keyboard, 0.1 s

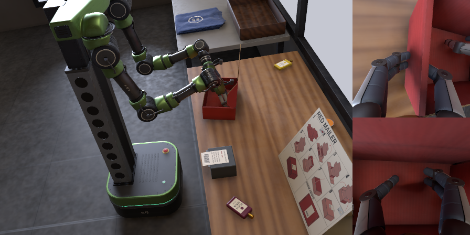R 103 1205 1404, 37 92 -9, -5 -7 -100, 51, tips 0 -35 146, 12 34 147, -12 34 146. L 69 1197 1556, 40 86 -31, -17 -26 -95, 4, tips 0 11 143, 12 -9 144, -12 -11 144. Base. Camera 1235, -10 67 74, 99 15 0

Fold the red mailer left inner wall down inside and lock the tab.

R> a4 r9 x9 thumb 0 2 0 index 0 -3 0 middle 0 -2 0 L> d1 f1 i1 q2 x4
